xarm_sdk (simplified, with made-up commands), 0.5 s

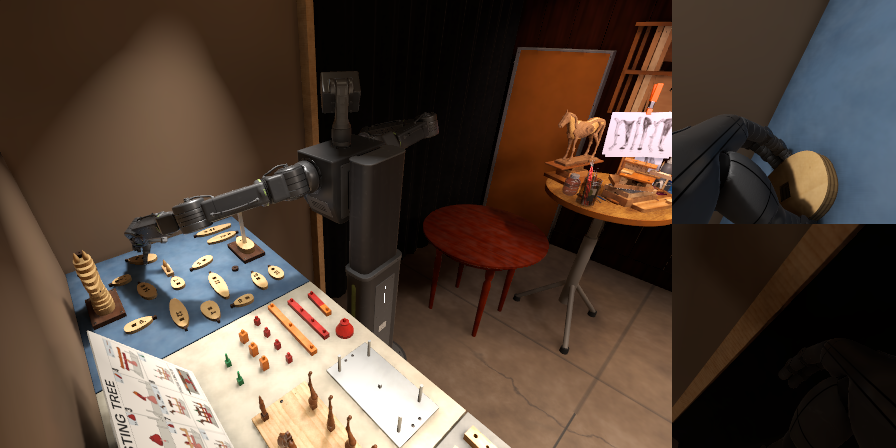R 402 -398 140, 0 0 -100, 98 20 0, 65, tips 12 0 104, 20 78 105, 6 78 106, -8 34 56, -18 33 50. L 555 573 14, 12 21 -97, -92 39 -3, 52, tips 13 -5 105, 20 -69 106, 6 -70 106, -8 -34 55, -18 -33 50. Base. Camera -743 819 789, 61 -61 -51, -71 -70 -2
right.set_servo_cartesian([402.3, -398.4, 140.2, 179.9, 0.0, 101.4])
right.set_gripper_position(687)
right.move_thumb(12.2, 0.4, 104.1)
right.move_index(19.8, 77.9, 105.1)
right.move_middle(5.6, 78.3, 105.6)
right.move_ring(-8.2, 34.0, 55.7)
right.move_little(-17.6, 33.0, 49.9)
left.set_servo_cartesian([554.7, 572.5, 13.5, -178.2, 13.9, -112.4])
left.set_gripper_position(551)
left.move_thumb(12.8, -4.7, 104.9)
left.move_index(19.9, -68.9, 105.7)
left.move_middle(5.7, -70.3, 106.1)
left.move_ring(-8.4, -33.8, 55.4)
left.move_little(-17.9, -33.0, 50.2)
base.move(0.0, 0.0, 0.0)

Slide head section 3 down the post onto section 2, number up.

right.set_servo_cartesian([402.6, -398.0, 140.1, 179.9, 0.0, 101.4])
right.set_gripper_position(689)
right.move_thumb(12.3, 0.4, 104.1)
right.move_middle(5.6, 78.4, 105.5)
right.move_ring(-8.2, 34.1, 55.7)
right.move_little(-17.4, 32.9, 50.0)
left.set_servo_cartesian([555.0, 572.9, 11.5, -178.1, 13.8, -112.4])
left.set_gripper_position(370)
left.move_thumb(13.7, -29.6, 101.7)
left.move_index(19.4, -59.1, 104.1)
left.move_middle(5.0, -57.4, 102.2)
left.move_ring(-8.4, -33.8, 50.7)
left.move_little(-17.5, -33.0, 45.8)
base.move(-0.1, 0.0, 0.0)
